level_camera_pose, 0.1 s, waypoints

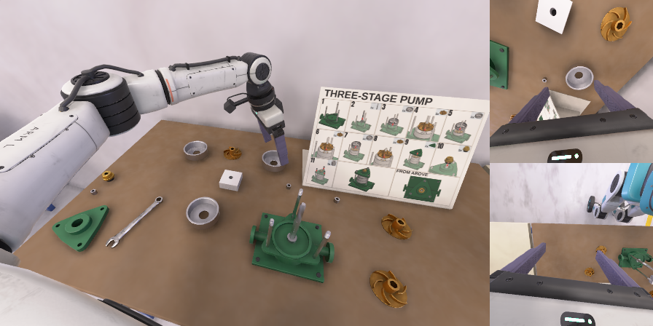R 470 164 -34, 0 100 0, -93 0 36, 128. L 97 385 486, 29 95 8, -31 1 95, 114. Base. Head 21 43. Camera 480, 0 68 74, 100 0 0
R617541242500600500407500536128 L524596372529595508469501595114 B500500500 E500500

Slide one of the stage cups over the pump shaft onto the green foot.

L525604378533594509473500596114 E499500
